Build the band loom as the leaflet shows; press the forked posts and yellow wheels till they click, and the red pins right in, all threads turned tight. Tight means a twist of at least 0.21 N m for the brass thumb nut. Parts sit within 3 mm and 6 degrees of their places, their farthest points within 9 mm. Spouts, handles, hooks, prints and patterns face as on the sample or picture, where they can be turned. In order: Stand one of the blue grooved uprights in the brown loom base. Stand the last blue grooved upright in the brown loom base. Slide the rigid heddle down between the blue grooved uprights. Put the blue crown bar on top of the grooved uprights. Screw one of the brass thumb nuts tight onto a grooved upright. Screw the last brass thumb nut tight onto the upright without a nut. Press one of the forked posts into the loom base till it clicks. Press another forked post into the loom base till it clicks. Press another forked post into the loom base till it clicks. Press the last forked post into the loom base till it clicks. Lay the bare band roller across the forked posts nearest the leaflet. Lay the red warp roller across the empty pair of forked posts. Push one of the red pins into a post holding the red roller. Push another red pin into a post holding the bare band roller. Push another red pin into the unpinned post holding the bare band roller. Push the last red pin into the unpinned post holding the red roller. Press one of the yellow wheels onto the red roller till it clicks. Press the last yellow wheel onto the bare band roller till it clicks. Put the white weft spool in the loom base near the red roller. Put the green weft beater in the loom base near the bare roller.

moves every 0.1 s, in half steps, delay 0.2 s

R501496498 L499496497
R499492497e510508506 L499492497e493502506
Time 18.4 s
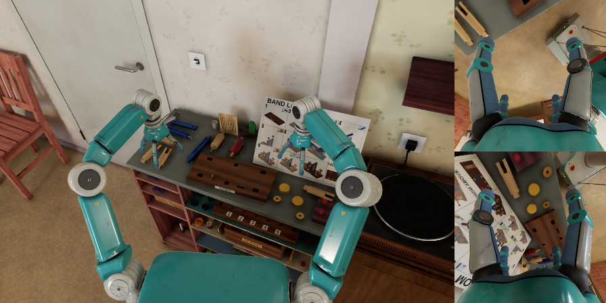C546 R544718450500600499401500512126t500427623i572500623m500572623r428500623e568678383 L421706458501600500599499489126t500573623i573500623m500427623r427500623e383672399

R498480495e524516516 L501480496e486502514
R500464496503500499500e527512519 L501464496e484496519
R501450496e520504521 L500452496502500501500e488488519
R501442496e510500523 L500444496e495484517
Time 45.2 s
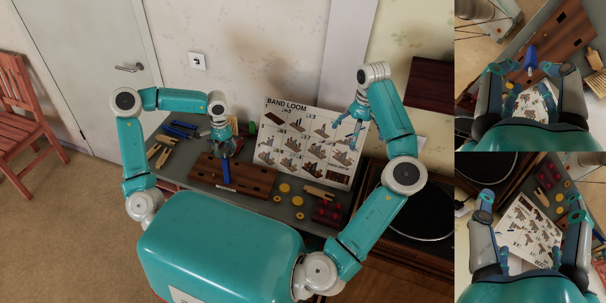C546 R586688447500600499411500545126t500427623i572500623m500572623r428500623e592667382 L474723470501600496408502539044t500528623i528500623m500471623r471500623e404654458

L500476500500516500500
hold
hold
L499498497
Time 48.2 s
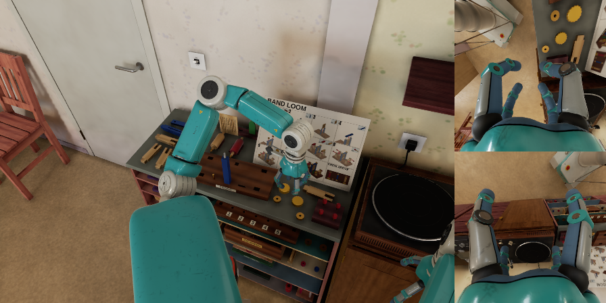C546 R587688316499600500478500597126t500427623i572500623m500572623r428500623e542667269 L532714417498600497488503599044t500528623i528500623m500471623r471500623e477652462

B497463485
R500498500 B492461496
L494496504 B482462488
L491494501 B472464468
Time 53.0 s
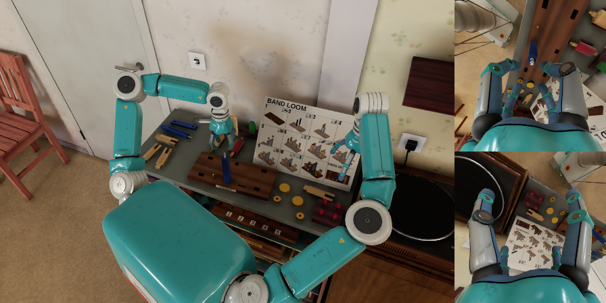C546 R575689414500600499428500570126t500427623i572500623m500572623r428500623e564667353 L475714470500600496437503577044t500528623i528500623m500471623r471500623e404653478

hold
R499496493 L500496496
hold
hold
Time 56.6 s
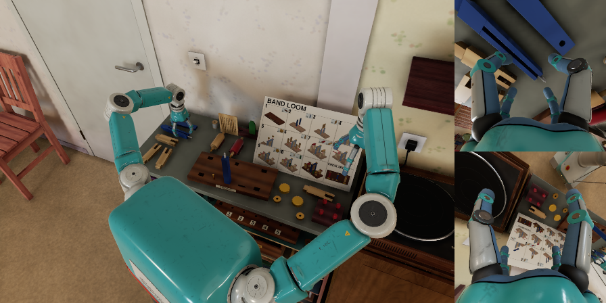C546 R579688419500600499428500569126t500427623i572500623m500572623r428500623e567667355 L420765550498600501550500586076t500545623i544500623m500455623r456500623e379687495

hold
hold
Lt500481500i516500500m500516500r485500500
L499496497500502500500t500479500i518500499m500516501
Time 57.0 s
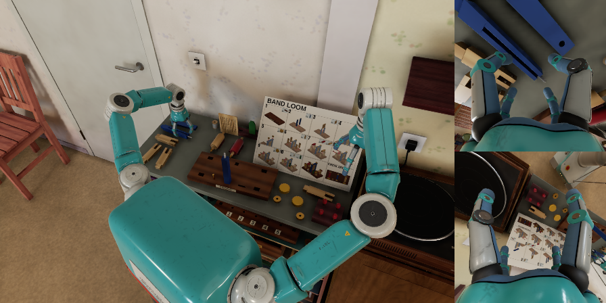C546 R579688419500600499428500569126t500427623i572500623m500572623r428500623e567667355 L420765550498600502550500586076t500545623i544500623m500455623r456500623e379687495

Li523500496m500516500r486500499
L498496499500500500500i523500493m500512499r491500499
L500498500i523500492m500508499
Li518500493
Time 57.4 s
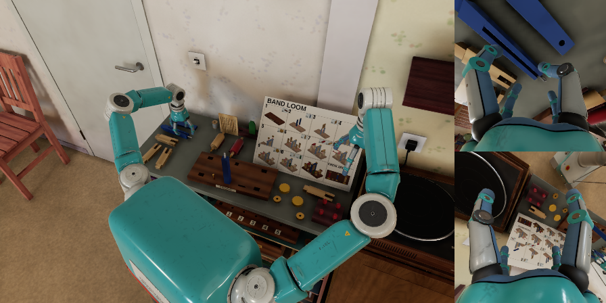C546 R579688419500600499428500569126t500427623i572500623m500572623r428500623e567667355 L420765550498600501551500586041t500525623i563500622m500470624r442500623e379687495

Li513500494r499500500
Li510500495
Li508500496
Li507500496
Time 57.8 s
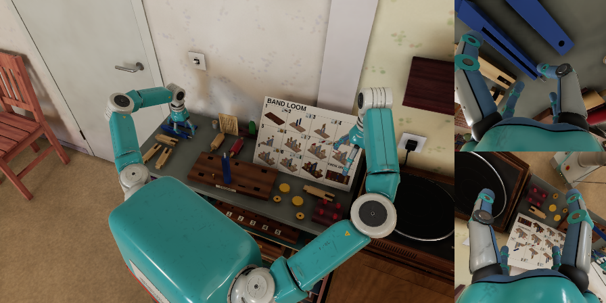C546 R579688419500600499428500569126t500427623i572500623m500572623r428500623e567667355 L420765550498600501551500586034t500524623i585500614m500477623r438500623e379687496

Li507500496
Li506500496
L499498497i501500499
L500504496i501500499
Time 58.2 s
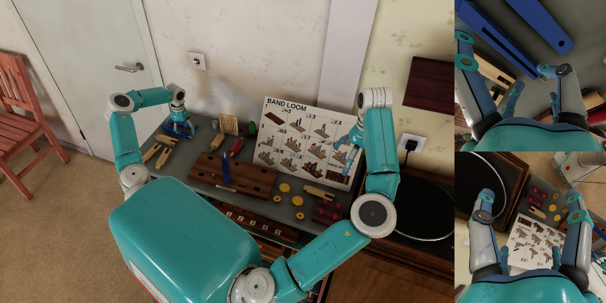C546 R579688419500600499428500569126t500427623i572500623m500572623r428500623e567667355 L420765550498600501551500586034t500524623i594500610m500477623r438500623e379687496

L500512496
L501522496500502500500i501500499
L501530496i501500499
L501528496
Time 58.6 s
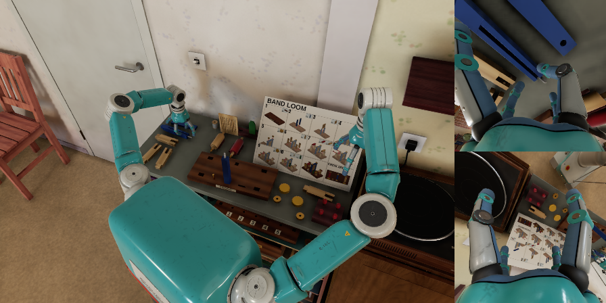C546 R579688419500600499428500569126t500427623i572500623m500572623r428500623e567667355 L420767550498600501551500586034t500524623i594500609m500477623r438500623e379688496

L499522497i501500499
L498512499
hold
hold
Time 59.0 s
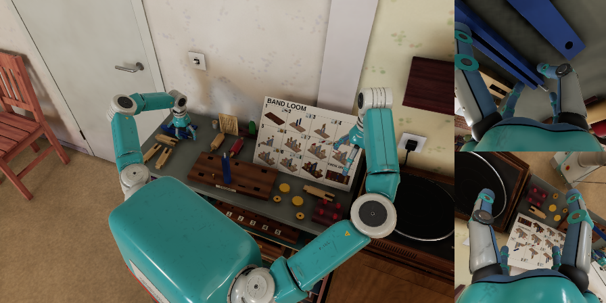C546 R579688419500600499428500569126t500427623i572500623m500572623r428500623e567667355 L420773549498600501551500586034t500524623i593500610m500477623r438500623e381690497

hold
Lt500497500m500502500
Lm500504498
hold
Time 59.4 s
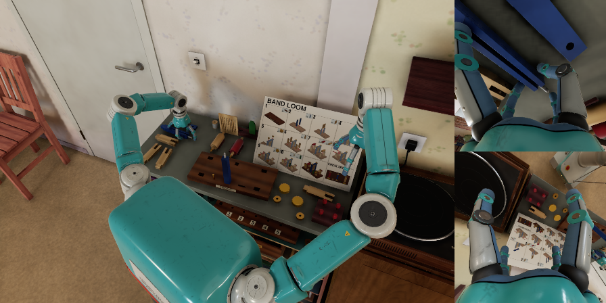C546 R579688419500600499428500569126t500427623i572500623m500572623r428500623e567667355 L420774549498600501551500586034t500524623i593500610m500477623r438500623e381690497

Lt500497500m500504498
Lt500497500m500503499
hold
Lt500497500m500503499
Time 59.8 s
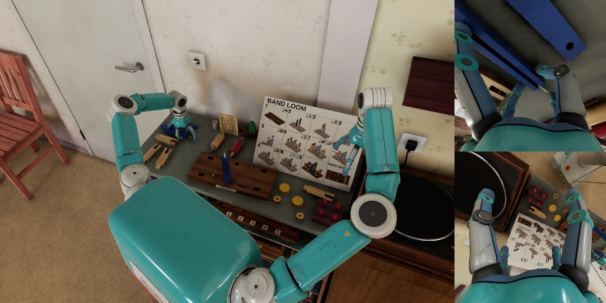C546 R579688419500600499428500569126t500427623i572500623m500572623r428500623e567667355 L420774549498600501552500586026t500520623i593500610m500481621r438500623e381690497

Lt500497500i501500500
hold
Lt500497500i501500499
Li503500498
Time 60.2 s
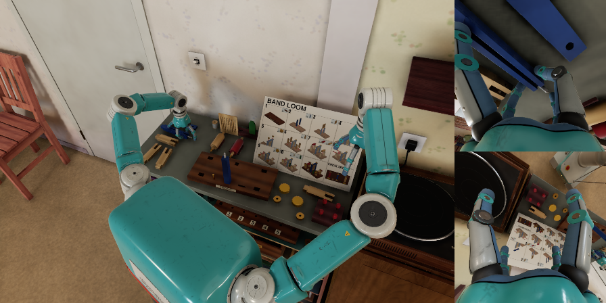C546 R579688419500600499428500569126t500427623i572500623m500572623r428500623e567667355 L420774549498600501552500586022t500517624i594500609m500482621r438500623e381690497

hold
L498494499t500497500i502500498
L496478500t500496499i501500499
L493460501
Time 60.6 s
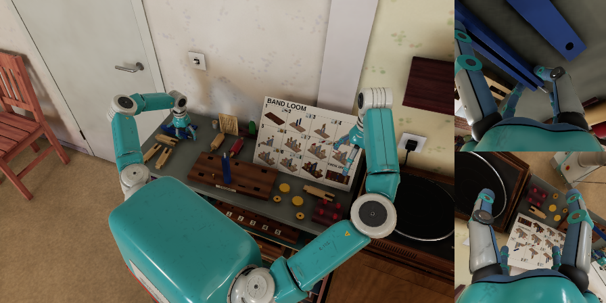C546 R579688419500600499428500569126t500427623i572500623m500572623r428500623e567667355 L420773549498600501552500586021t500517624i598500607m500482621r438500623e381690497

L487442506
L483432510
L475432514
L469434518
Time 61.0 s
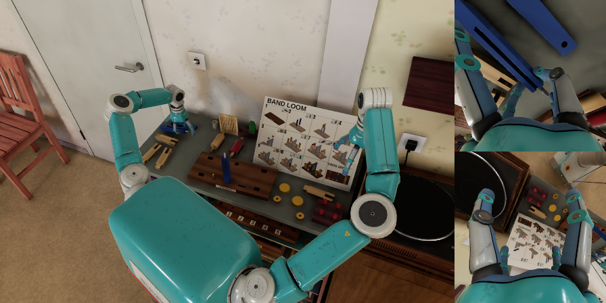C546 R579688419500600499428500569126t500427623i572500623m500572623r428500623e567667355 L418764550498600501551500586021t500516625i599500606m500481621r438500623e379688496

L464438520
L459442522
L455450527
L454458529
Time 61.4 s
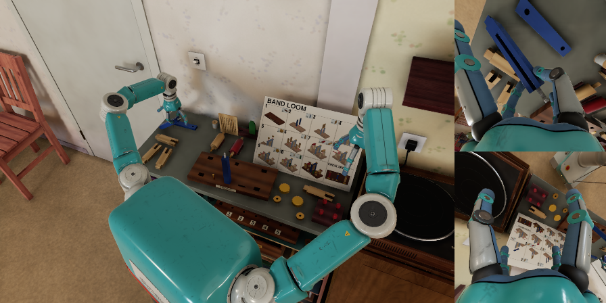C546 R579688419500600499428500569126t500427623i572500623m500572623r428500623e567667355 L413752554498600501551500586021t500516625i599500606m500481621r438500623e376685493

L457468526
L461478521e507496503
L464484520
L467486519
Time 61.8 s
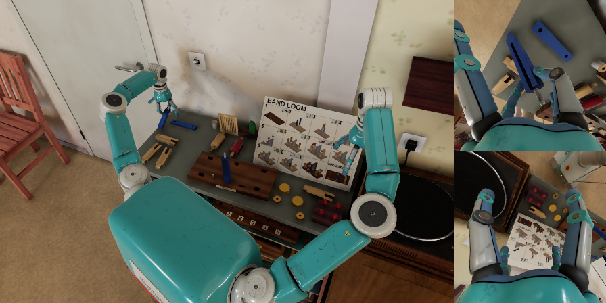C546 R579688419500600499428500569126t500427623i572500623m500572623r428500623e567667355 L402743560498600501551500586021t500516624i599500606m500481621r438500623e375684493

L468492520
L467492519
L467494519500500500500
L468496520
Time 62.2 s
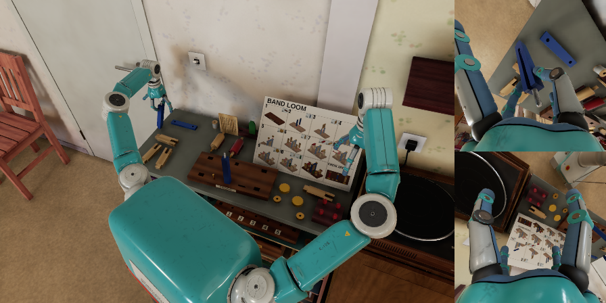C546 R579688419500600499428500569126t500427623i572500623m500572623r428500623e567667355 L395741565498600501551500586021t500516624i599500606m500481621r438500623e377685494

L472496517
L478496513
L487498506
hold
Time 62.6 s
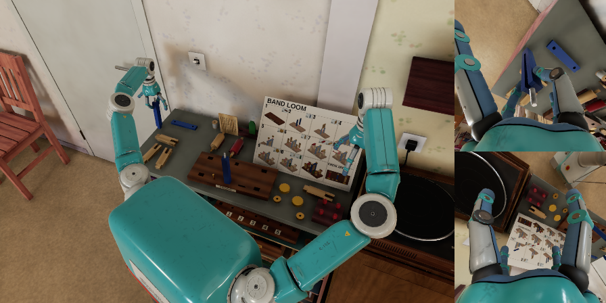C546 R579688419500600499428500569126t500427623i572500623m500572623r428500623e567667355 L389740568498600501551500586021t500516624i599500606m500481621r438500623e381687496

hold
Li466500517m500496502r509500500
Li462500517r513500500
Lr513500501
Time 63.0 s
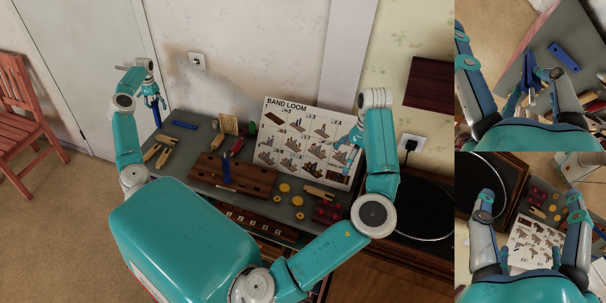C546 R579688419500600499428500569126t500427623i572500623m500572623r428500623e567667355 L388740569498600501551500586021t500516624i598500607m500481621r438500623e382688496

Li481500503r513500500
Li486500501r512500500
Li487500500r512500500
Li487500500r512500500
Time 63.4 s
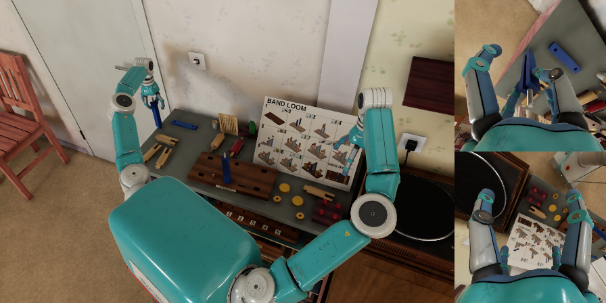C546 R579688419500600499428500569126t500427623i572500623m500572623r428500623e567667355 L388740569498600501551500586023t500514624i562500623m500477623r451500623e382688496

Li488500500r512500500
Li488500500r512500500
Li488500500r512500500
Li488500500r512500500
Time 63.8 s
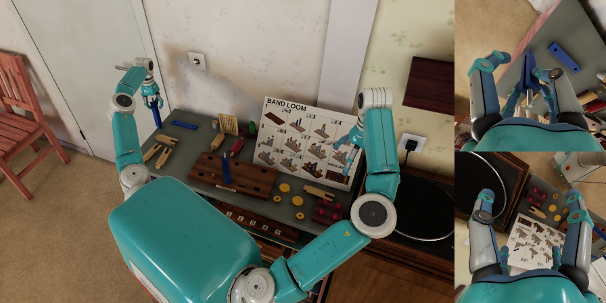C546 R579688419500600499428500569126t500427623i572500623m500572623r428500623e567667355 L388740569498600501551500586023t500514624i545500623m500477623r467500623e382688496

Li488500500r512500500
Li488500500r513500500
Li488500500r506500500
Li488500500r506500499
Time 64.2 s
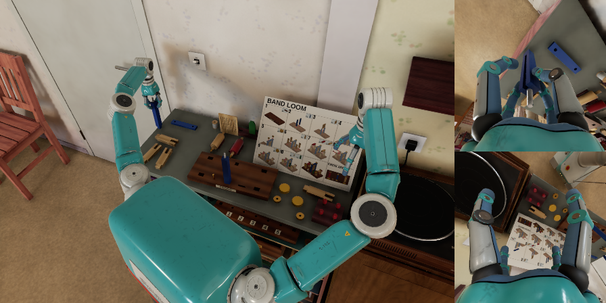C546 R579688419500600499428500569126t500427623i572500623m500572623r428500623e567667355 L388740569498600501551500586023t500513624i532500623m500477623r480500624e382688496

Li488500500r504500499
Lt500499499i490500500r502500499
Lt500487493i486500492m500518492r517500490
Lt500478485i474500480m500531481r530500478
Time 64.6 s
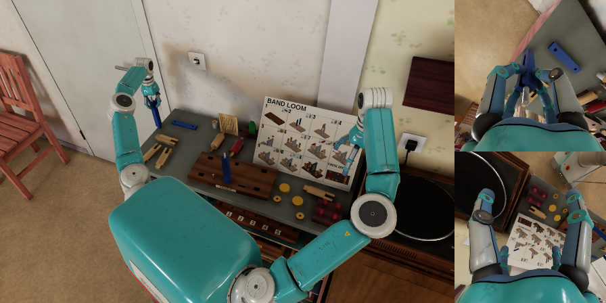C546 R579688419500600499428500569126t500427623i572500623m500572623r428500623e567667355 L388740569498600501551500586023t500513624i519500624m500477623r486500623e382688496

Lt500474481i467500472m500537473r537500469
Lt500475481m500537473r536500469
Lt500475481m500537472r536500468
Lt500474480i467500474m500538471r537500467
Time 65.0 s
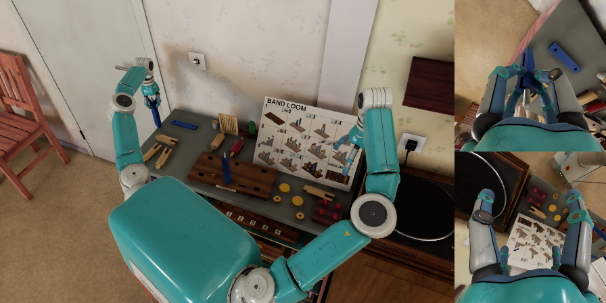C546 R579688419500600499428500569126t500427623i572500623m500572623r428500623e567667355 L388740569498600501551500586018t500510622i516500621m500479622r488500622e382688496

Lt500474479i467500473m500538470r537500466
Lt500473479i466500472m500539469r538500465
L498490499t500472478i465500471m500540468r538500463
L498478499t500472477i464500470m500540467r539500462
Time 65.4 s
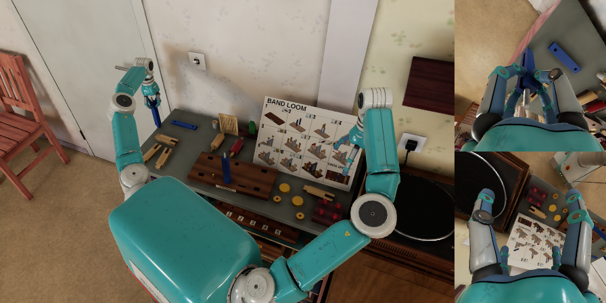C546 R579688419500600499428500569126t500427623i572500623m500572623r428500623e567667355 L388740569498600501551500586017t500510622i516500621m500480622r488500622e381688496

L508464497500498500500t500471476i464500469m500541465r539500461
L520458493500492500500i463500468m500542464r540500459
L541458484500482500500t500471475i463500467m500542463r540500458
L563462476501472498500t500470474i462500466m500542462r541500457
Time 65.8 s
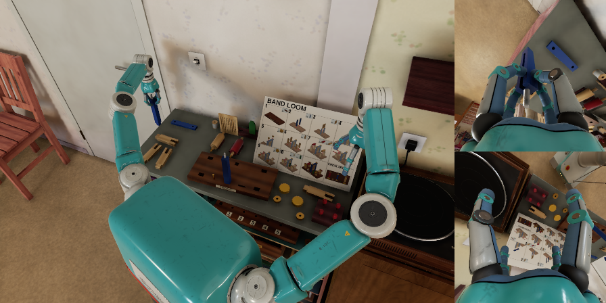C546 R579688419500600499428500569126t500427623i572500623m500572623r428500623e567667355 L389736569498600501550500587017t500510622i516500621m500480622r488500622e383687496

L584468467501464498500t500468471i461500462m500544458r542500453
L600476460501458498500
L607482452501454498500e510470491
L608484446501450498500i461500463
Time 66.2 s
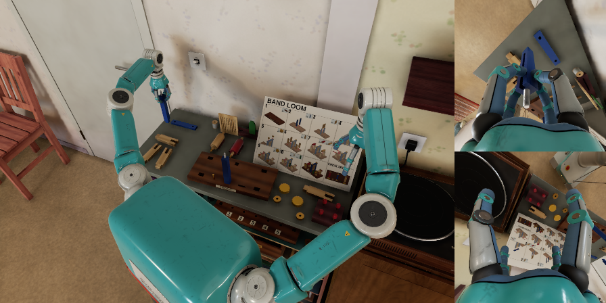C546 R579688419500600499428500569126t500427623i572500623m500572623r428500623e567667355 L405729563499600501530499596017t500510621i516500621m500480622r488500622e382681495

L605486441501450498500
L602488437501452498500
L599492434501452498500
L597494429499450497500
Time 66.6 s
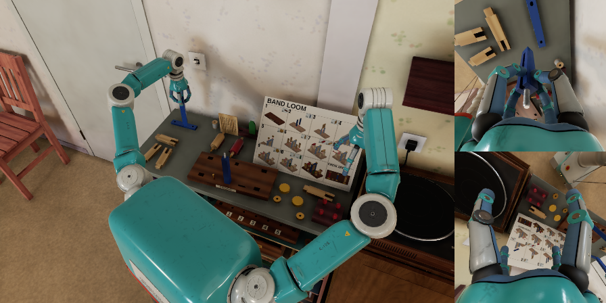C546 R579688419500600499428500569126t500427623i572500623m500572623r428500623e567667355 L428726552499600502494498600017t500510621i516500621m500480622r488500622e385676493

L593496423499450497500
L590498420501450498500e535476494
L585500416501452498500e538472491
L582504412499452497500
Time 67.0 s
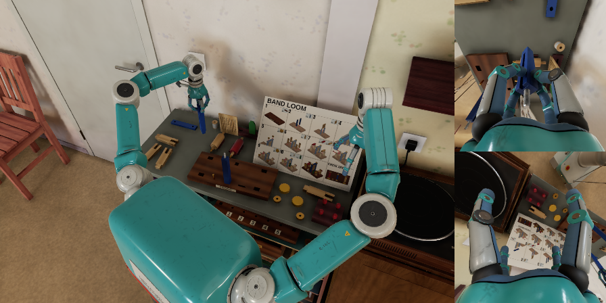C546 R579688419500600499428500569126t500427623i572500623m500572623r428500623e567667355 L448726539500600502463498593017t500510621i516500621m500480622r488500622e391672493

L578508408499450497500
L573510404501450498500i461500464m500544457r542500452
L566510404501452498500
L560510408499456497500
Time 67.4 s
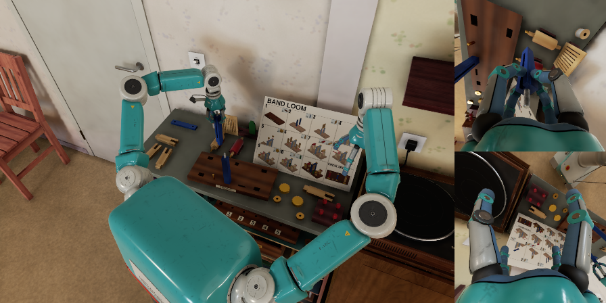C546 R579689419500600499428500569126t500427623i572500623m500572623r428500623e567667355 L469728518500600502429499571017t500510621i516500621m500480622r488500622e400666491

L549510420499462497500e543478483
L539508436501468498500
L524504456501478498500
hold
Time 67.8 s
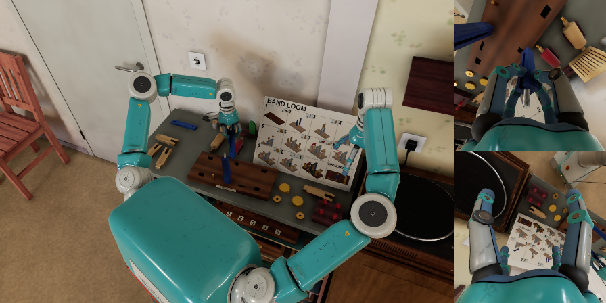C546 R579689419500600499428500569126t500427623i572500623m500572623r428500623e567667355 L481731499501600503411500546017t500510621i516500621m500480622r488500622e410662488

L500498496498498499500
Li461499465
hold
L498498499
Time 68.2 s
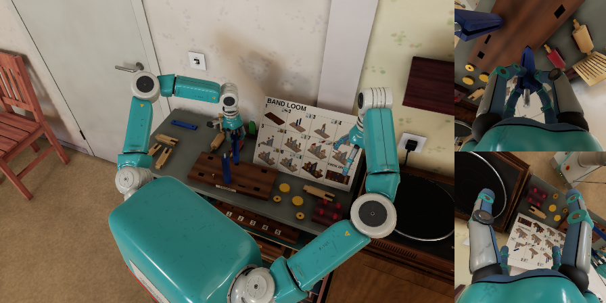C546 R579688419500600499428500569126t500427623i572500623m500572623r428500623e567667355 L484731495501600502408500539017t500510621i516500621m500480622r488500622e413660487

L498504499
L498508499
L498510499
L500510500500498500500
L501508498i461499466m500544456
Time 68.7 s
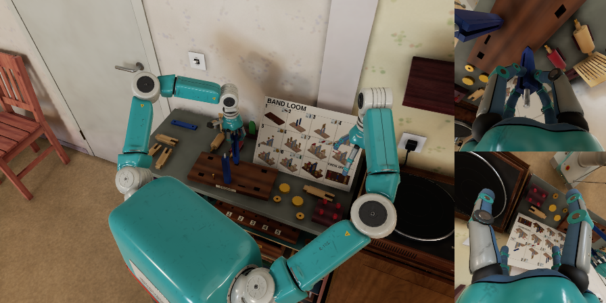C546 R579688419500600499428500569126t500427623i572500623m500572623r428500623e567667355 L484732495501600502408500540017t500510621i516500621m500480622r488500622e414661487

L499506497
L498508499
L498512499
L498520499
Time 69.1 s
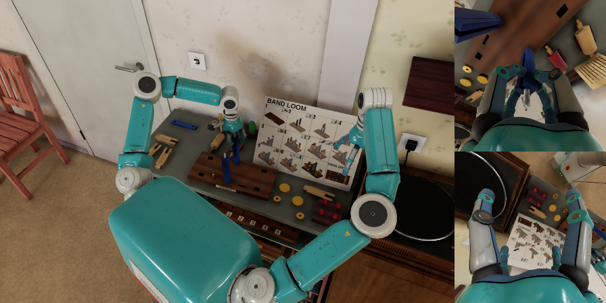C546 R579688419500600499428500569126t500427623i572500623m500572623r428500623e567667355 L484735495501600502408500539017t500510621i516500621m500480622r488500622e414662487

L498526499
L496532499
L496532500i462499467
L496528500
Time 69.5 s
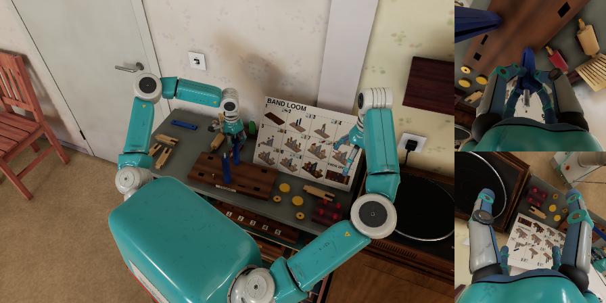C546 R579688418500600499428500569126t500427623i572500623m500572623r428500623e567667355 L484737495502600503408501539017t500510621i516500621m500480622r488500622e415663488

L496528499i460500461m500544459r541500454
L496528500497500501500
L496520500
L496508500
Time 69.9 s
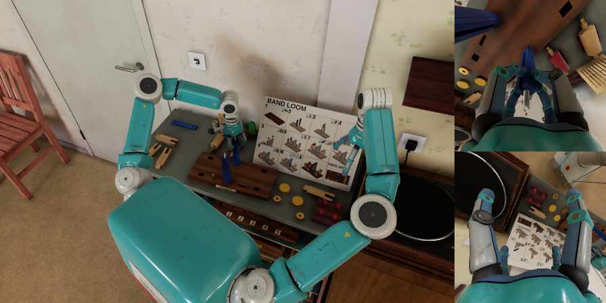C546 R579688418500600500428500569126t500427623i572500623m500572623r428500623e567667355 L484739495503600503408501539017t500510621i516500621m500480621r488500621e415663488

L496504500
L498504499
hold
hold
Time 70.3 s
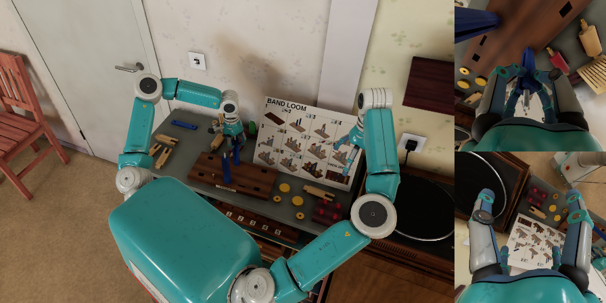C546 R579689419500600499428500569126t500427623i572500623m500572623r428500623e567667355 L484739495502600502408501539017t500510621i516500620m500480621r488500621e414663488

hold
L498500499t500482488i475500484m500528484r527500481
L498498499t500501500i499500500m500501500r501500500
L498498499t500501500i501500500m500499500r499500500
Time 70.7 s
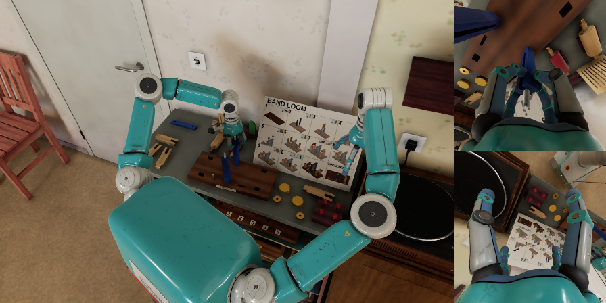C546 R579688419500600499428500569126t500427623i572500623m500572623r428500623e567667355 L484739495502600502408501539017t500510621i516500620m500480621r488500621e415663488

Lt500502500i502500500m500498500r498500500
Lt500503499i502500499m500497499r498500499
Lt500511500i508500500m500493500r490500500
Lt500515501i514500501m500488500r485500500
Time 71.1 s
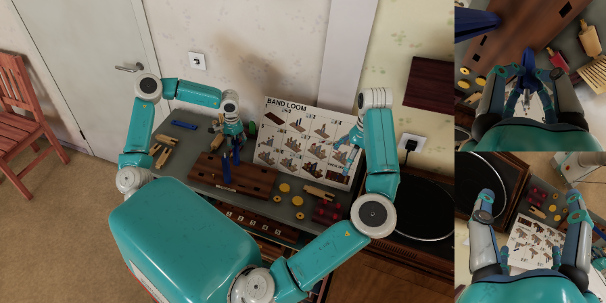C546 R579688419500600499428500569126t500427623i572500623m500572623r428500623e567667355 L484739495502600502408501539021t500512622i518500621m500478622r486500623e415663488

Li511500502m500491501r488500501
Li505500502m500497501
L498490499i499500501m500503501
L498478499
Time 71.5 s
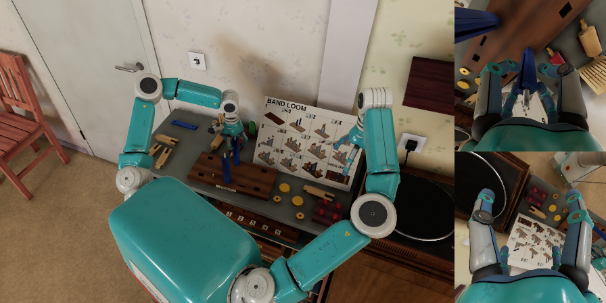C546 R579688419500600499428500569126t500427623i572500623m500572623r428500623e567667355 L484739495502600502408501539045t500526622i529500622m500468622r474500622e415663488

L498466499
L499458497
L499448497500502500500
L500440500500508500500
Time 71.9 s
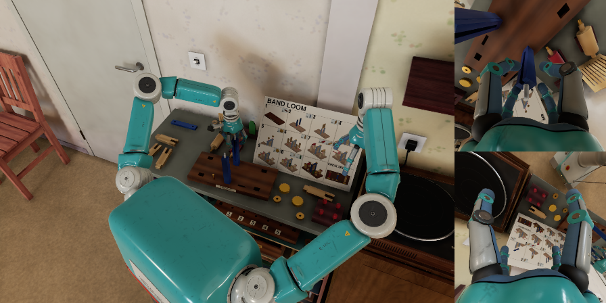C546 R579688419500600499428500569126t500427623i572500623m500572623r428500623e567667355 L484736496502600502408501539045t500528623i529500623m500470623r472500623e414662488

L498440499502516501500
L499442497502522501500
L499446497500528500500
L500454500500532500500
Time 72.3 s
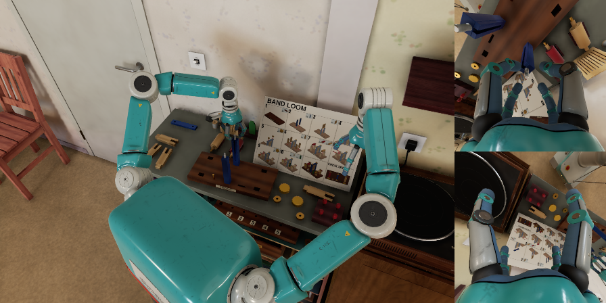C546 R579688419500600499428500569126t500427623i572500623m500572623r428500623e567667355 L484724496502600502410501544044t500528623i528500623m500471623r472500623e412659486

L498468499500526500500
L499484497
hold
hold
